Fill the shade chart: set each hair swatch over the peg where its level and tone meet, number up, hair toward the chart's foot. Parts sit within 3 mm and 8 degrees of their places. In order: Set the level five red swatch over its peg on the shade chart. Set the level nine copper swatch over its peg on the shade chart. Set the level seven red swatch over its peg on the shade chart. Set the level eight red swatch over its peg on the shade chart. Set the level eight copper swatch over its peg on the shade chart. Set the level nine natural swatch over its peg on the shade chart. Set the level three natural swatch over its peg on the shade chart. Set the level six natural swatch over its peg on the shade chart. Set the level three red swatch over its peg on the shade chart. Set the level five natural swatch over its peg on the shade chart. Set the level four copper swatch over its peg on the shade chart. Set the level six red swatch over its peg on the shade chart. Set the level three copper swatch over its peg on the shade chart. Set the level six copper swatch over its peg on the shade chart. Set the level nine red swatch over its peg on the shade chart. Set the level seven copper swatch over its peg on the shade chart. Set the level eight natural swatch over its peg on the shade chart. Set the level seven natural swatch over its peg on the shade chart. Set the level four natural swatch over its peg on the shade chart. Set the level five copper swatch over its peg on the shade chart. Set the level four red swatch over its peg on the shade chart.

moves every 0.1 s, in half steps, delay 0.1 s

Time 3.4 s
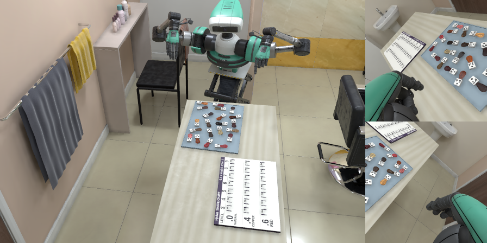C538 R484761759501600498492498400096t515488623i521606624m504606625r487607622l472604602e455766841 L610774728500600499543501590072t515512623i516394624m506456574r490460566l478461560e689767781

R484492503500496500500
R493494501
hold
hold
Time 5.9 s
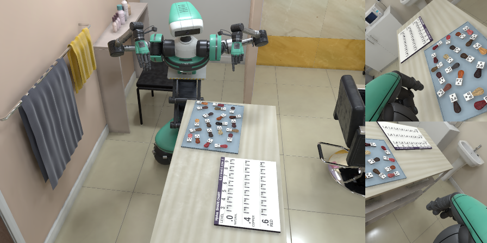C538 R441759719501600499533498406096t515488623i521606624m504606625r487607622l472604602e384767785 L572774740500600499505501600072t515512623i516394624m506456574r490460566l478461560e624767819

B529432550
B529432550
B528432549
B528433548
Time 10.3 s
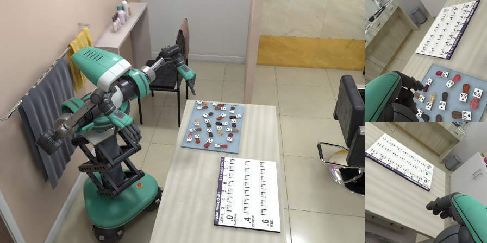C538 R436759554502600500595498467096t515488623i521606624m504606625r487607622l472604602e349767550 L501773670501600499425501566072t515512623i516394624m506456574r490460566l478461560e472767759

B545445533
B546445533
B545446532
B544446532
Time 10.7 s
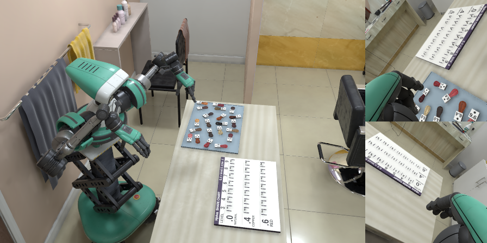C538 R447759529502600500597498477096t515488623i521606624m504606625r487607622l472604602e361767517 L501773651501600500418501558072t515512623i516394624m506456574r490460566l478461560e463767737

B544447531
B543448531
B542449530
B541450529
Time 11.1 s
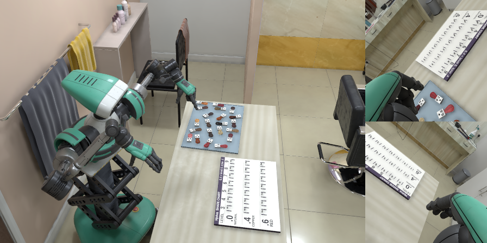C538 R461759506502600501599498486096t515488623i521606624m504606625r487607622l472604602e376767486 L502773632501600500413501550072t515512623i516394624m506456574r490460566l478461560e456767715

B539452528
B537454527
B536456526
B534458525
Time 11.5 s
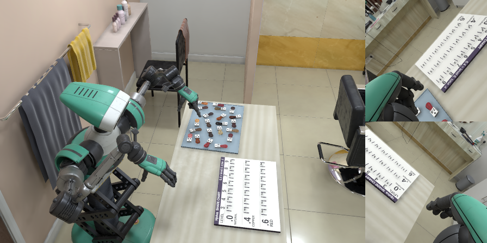C538 R475760487502600501600499495096t515488623i521606624m504606625r487607622l472604602e392767460 L505774616501600500409501542072t515512623i516394624m506456574r490460566l478461560e452767694

B532461523
B530463521
B527466520
B525469518
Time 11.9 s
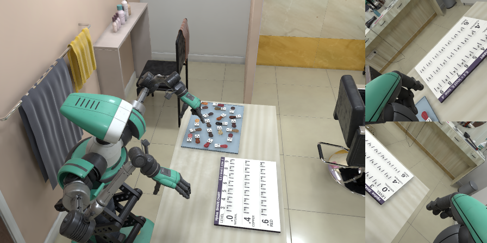C538 R487760472501600501600499502096t515488623i521606624m504606625r487607622l472604602e407767439 L509774603501600500407501536072t515512623i516394624m506456574r490460566l478461560e450767677

B522472516
B520476514
B517479513
B514482511
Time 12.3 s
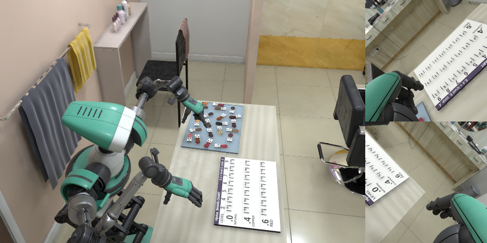C538 R497760462501600501600498507096t515488623i521606624m504606625r487607622l472604602e418767425 L512774594501600500405501531072t515512623i516394624m506456574r490460566l478461560e449767665

B511486508
B509489506
B506493504
B502497502
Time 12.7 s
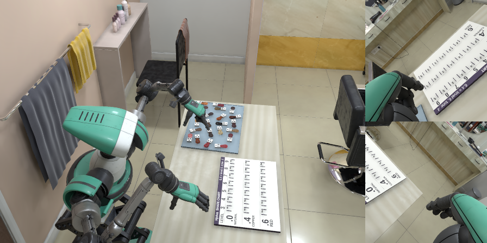C538 R502759457501600501600498510096t515488623i521606624m504606625r487607622l472604602e424767418 L513774589501600500404501528072t515512623i516394624m506456574r490460566l478461560e449767659

hold
hold
hold
hold
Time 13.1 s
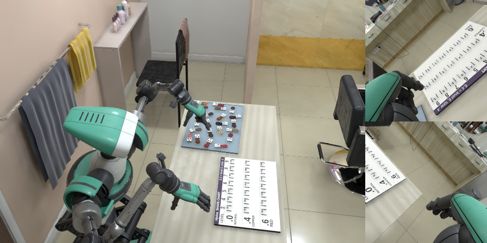C538 R503759457502600501599498510096t515488623i521606624m504606625r487607622l472604602e425767417 L513774589501600500404501528072t515512623i516394624m506456574r490460566l478461560e449767658

L516510510503500500500t500499500i500501500
L532522523506500498500t500494502i500506502
L548532535509500498500t500489501i500511501
L559540542510498497500t500485501i500515501
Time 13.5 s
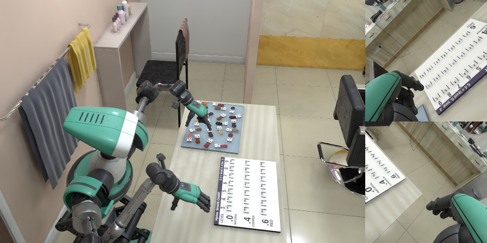C538 R503759456501600501599498510096t515488623i521606624m504606625r487607622l472604602e425767417 L517776591501600502404501528069t515511623i516396624m506456574r490460566l478461560e450769658

L566548547512498495500t500488500i500512500
L568550550515500496500t500490500i500510500e507520502
L568552553515500496500t500488500i500512500e494492500
L565552555515498496500t500495500i500504500e500500500
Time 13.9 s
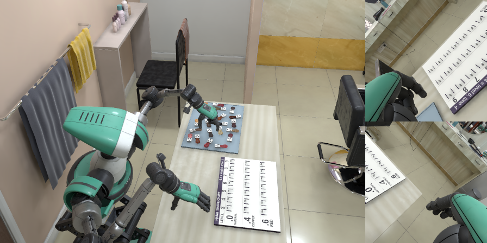C538 R503760457501600501599499510096t515488623i521606624m504606625r487607622l472604602e425767417 L531786601503599510404500528046t515495625i516413626m506456574r490460566l478461560e454776658

L565554552515498496500t501481498i501517498m500500498r500500498l501500498
L562558552516498494500t500499500i500503500m501500500r500500501l501500500
L559562555516498494500t499498500i499502500m500500501r500500501
L555564556518498493500m500500501l500500501
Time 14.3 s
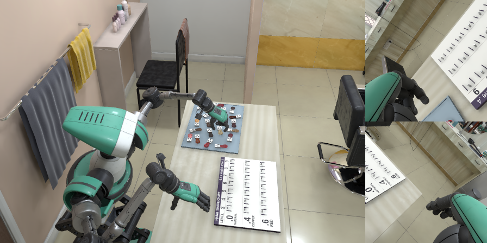C538 R503759457501600501599498510096t515488623i521606624m504606625r487607622l472604602e425767417 L545798613505598521404500526024t516480624i516427625m506456573r490460565l479461559e456778658

L549566555519500495500
L543568558519500495500t500499500
L536570556519498495500
L528568552519498495500
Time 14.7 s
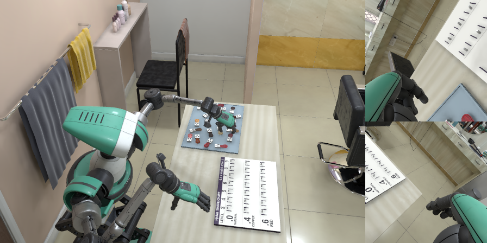C538 R503759457501600501599498510096t515488623i521606624m504606625r487607622l472604602e425767417 L557812626508594534403499525030t515484625i515423625m506456574r490460566l479461560e457780658

L521562547516498494500
L516552541515498496500
L512538529512500495500
L507528518507500496500
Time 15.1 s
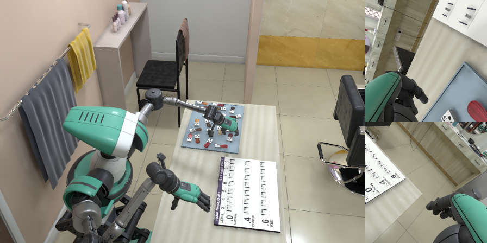C538 R503759457501600501599498510096t515488623i521606624m504606625r487607622l472604602e425767417 L562826637510589545403499524029t515483625i515423625m506456574r490460566l479461560e457781658

L502516512504500499500
L501506504
hold
L500500500
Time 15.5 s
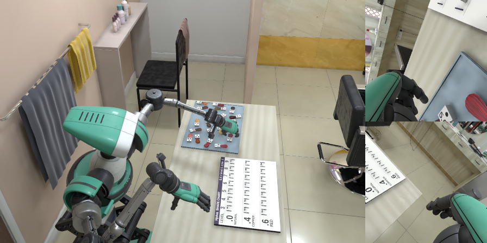C538 R503759457501600501599498510096t515488623i521606624m504606625r487607622l472604602e425767417 L563830640512587548403500524029t515483625i515423625m506456574r490460566l479461560e457781658

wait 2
L494510502500498500500t500499500i500501500
L490518503500496500500t501488498i501511498m500500499r500500499l500500499
L491524502500496500500t500498500i500502500m500500501
L497526500t501491499i501508499m500500499
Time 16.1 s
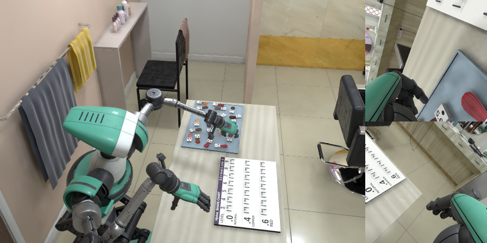C538 R503759457501600501599498510096t515488623i521606624m504606625r487607622l472604602e425767417 L562832640511587549403500523025t515481624i515425625m506456574r490460566l478461560e457780658

L499522498t501481495i502519495m500500497r500499498l501499498
L500516500t500496499i500505499m500500499r500499500l501500500
Lt499507501i499493501m500500501r500500501
Lt500510502i499490502
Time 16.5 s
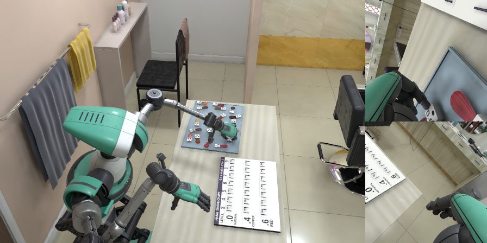C538 R503759457501600501599498510096t515488623i521606624m504606625r487607622l472604602e425767417 L562836640511587549402500522010t515471623i516436623m506457572r490459564l479460558e457781658

Lt500508502i499492502l500500501
L500500500t500503501i499498501m500500501
Lt500495500i500502500
Lt500492500i500507500
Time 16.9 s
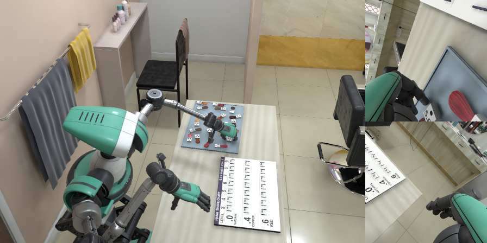C538 R503759457501600501599498510096t515488623i521606624m504606625r487607622l472604602e425767417 L562837640511587549402500522024t515481625i515426626m506457574r490460566l479461560e457781658

hold
Lt500494500i500506500
Lt500495500i500507500
Lt500495500i501507500
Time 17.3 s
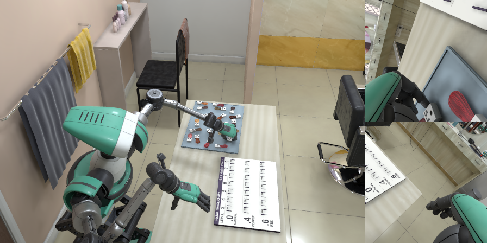C538 R503759457501600501599498510096t515488623i521606624m504606625r487607622l472604602e425767417 L562837640511587549402500522014t515473625i515432626m506457574r490460566l479461560e457781658

Lt500498499i500504499
Lt501493497i502508497m500500499r500500499l500500499
Lt501488496i502513496m500500497r500500497l500500497
Lt501492498i501508498l501500497
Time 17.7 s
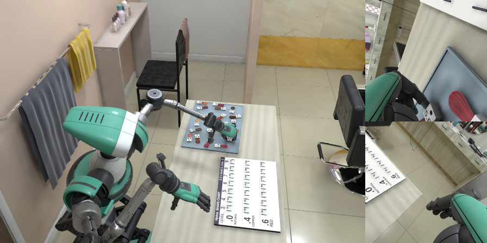C538 R503759457501600501599498510096t515488623i521606624m504606625r487607622l472604602e425767417 L562837640511587549402500522011t515472625i515434626m506457574r490460566l479461560e457781658

L500496500t501494499i501506499m500500497r500500497
L500482500m500500497r500500497l501499498
L500464497m500500497l500500498
L504460483502506499500m500500497r500499497l500500498
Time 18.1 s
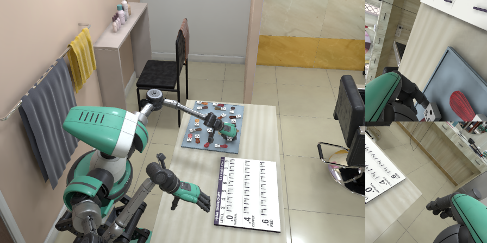C538 R503759457501600501599498510096t515488623i521606624m504606625r487607622l472604602e425767417 L562836640511587549402500522011t515471624i515434626m506456570r490460562l479461556e457781658

L509466467500516500500
L513468447500524500500m500499498l500499499
L519466432500528500500
L522474424500532500500
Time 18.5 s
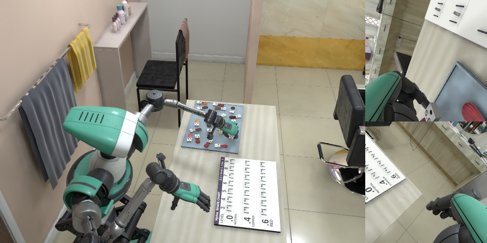C538 R503759457501600501599498510096t515488623i521606624m504606625r487607622l472604602e425767417 L564828633516587548405500532011t515471624i516434626m507456567r490459560l479460554e458784658

L522486421500534500500
L521496419500536500500
L523498418499536498500
L523500418499536498500i500507498m500500499r500499499l500500499
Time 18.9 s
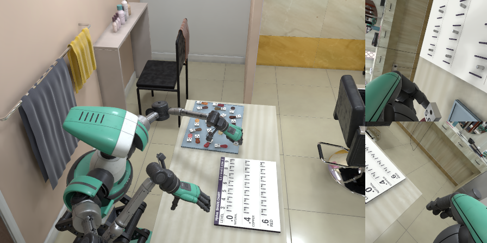C538 R503759457501600501599498510096t515488623i521606624m504606625r487607622l472604602e425767417 L568824616527587542416499555011t515471624i516434626m507455567r490459559l478460554e466798653

L523500418500536500500t501492498i501509498
L522500421500536500500t501491497i501510497m500500498r500499498l500499498
L522498421499534498500t501489497i502511497m500500498
L522498421499534498500t501488497i502512497m500500498r499499498
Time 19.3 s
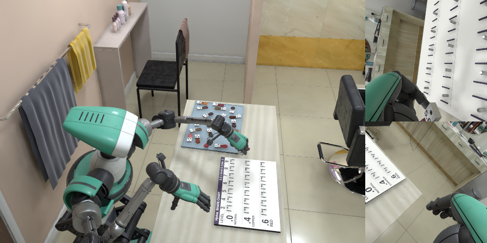C538 R503759457501600501599498510096t515488623i521606624m504606625r487607622l472604602e425767417 L574824597537587533434499575011t516471624i515435626m507455566r490458558l478459553e475807644

L522498421499536498500t501487496i502513496m500500498l500499499
L522500421499536498500
L524500420500536500500t501487497
L524498420500536500500
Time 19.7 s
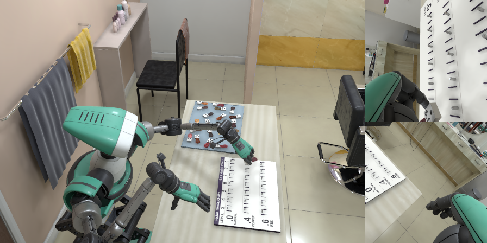C538 R503759457501600501599498510096t515488623i521606624m504606625r487607622l472604602e425767417 L579824579545587522456500590011t516471624i515435625m507455563r489457557l478458551e484811634

L522498421499534498500
L522498421499534498500
L522500421499534498500
L522504424500534500500
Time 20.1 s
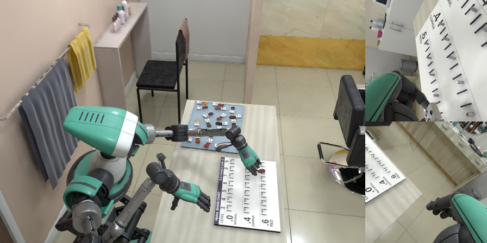C538 R503759457501600501599498510096t515488623i521606624m504606625r487607622l472604602e425767417 L584824561549587510481500598011t515471624i515435625m507455563r489457556l478458551e492812621

L522510429500532500500
L520516436499528498500
L516520447499524498500
L512516461500518500500
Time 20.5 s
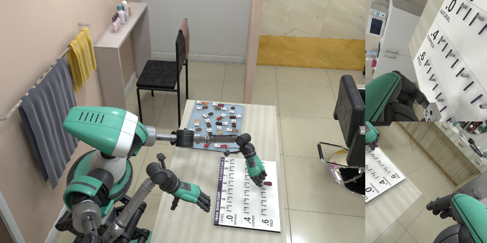C538 R503759457501600501599498510096t515488623i521606624m504606625r487607622l472604602e425767417 L588827545550587498506500600011t515471624i515435625m507455563r489457556l478458551e499809606

L508510472500512500500
L504506483t501491498i501508498r500499499
L500504494499502498500t500494499i500505499
L500500500m500500502r500500501l501501501
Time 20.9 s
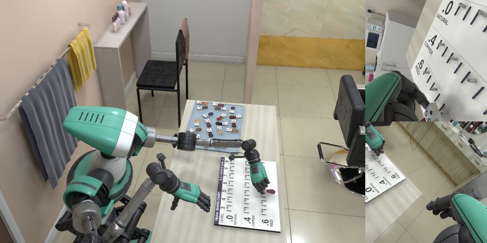C538 R503759457501600501599498510096t515488623i521606624m504606625r487607622l472604602e425767417 L590830538549587493515500599011t515471624i515435625m507455563r489457556l478458551e501807599

Lr500501502
Lm500500502
hold
L500500500
L501504502502500496500
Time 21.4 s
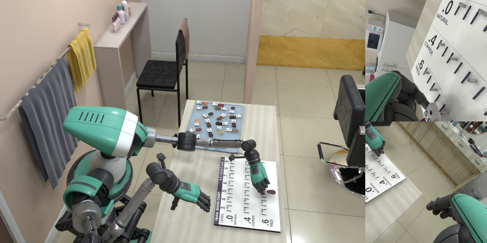C538 R503759457501600501599498510096t515488623i521606624m504606625r487607622l472604602e425767417 L590830538550587492516500599012t515471625i515434626m507456565r490458558l478459552e501807599

L504508502504502492500
L504510502
L500508500
L500508500
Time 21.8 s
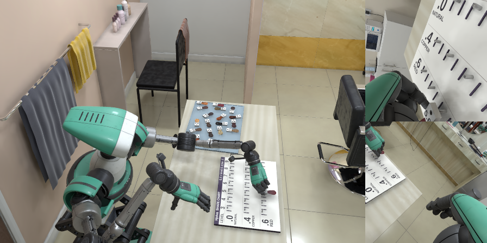C538 R503759457501600501599498510096t515488623i521606624m504606625r487607622l472604602e425767417 L591831538552585493517498599012t515471625i515434626m507456565r490458558l478459552e500808599

L500510500
L499516498
L499518498
L499512498
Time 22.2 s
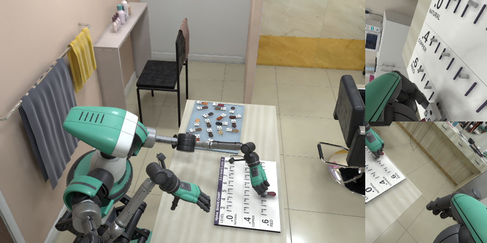C538 R503759457501600501599498510096t515488623i521606624m504606625r487607622l472604602e425767417 L591834538552585493516498599012t515471625i515434626m507456565r490458558l478459552e500810599

L500506500
L500504503t501493498i501506498m500500501r500500501l500500501
L501502504t501491498i501508498
L501502504t501490497i501509498m500500499r500500499l500500499
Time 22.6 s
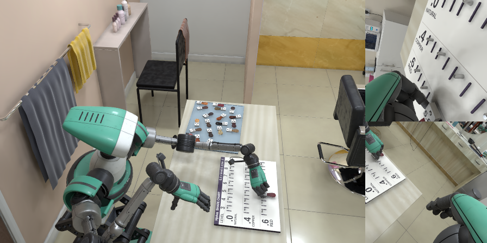C538 R503759457502600501599498510096t515488623i521606624m504606625r487607622l472604602e425767417 L591836538553585493517498599012t515472625i515435625m507456565r490458558l478459552e500810599

Lt501489497i502511497r500499498
Lt501491498i502510498m500499498
Lt500495499i501507499m500500499
Lt500496499i500505499m499500500
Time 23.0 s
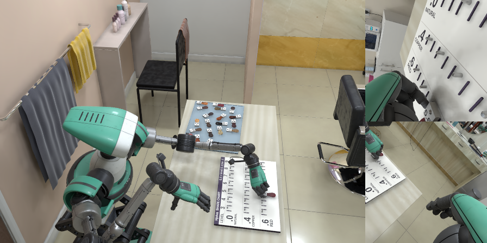C538 R503759457501600501599498510096t515488623i521606624m504606625r487607622l472604602e425767417 L591836538553585493517498599011t515471624i515434626m507455564r490457557l478459552e500810599

Lt500499500i500502500m500500501
L499500498t500500499i500500499
Lt500501500i500499500
Lt500501500i500498500
Lt500502500i500497500
Lt500506500i500494500m500501501r500501501l500500501
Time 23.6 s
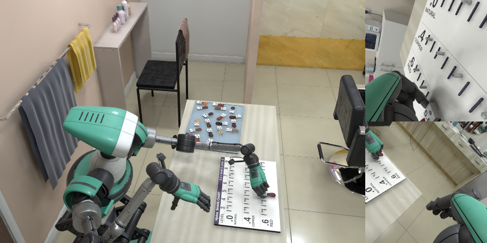C538 R503759457501600501599498510096t515488623i521606624m504606625r487607622l472604602e425767417 L591836538552585493516498599014t515473624i515432626m507455564r490457557l478459552e499811599

Lt500511500i500488500m500499503r500501502l501501504
L500498500i501487500m500501507r500503504l500501503
L500482500i501489499m499501507r500502507l501503504
L498466501500498500500m499501506l501502503
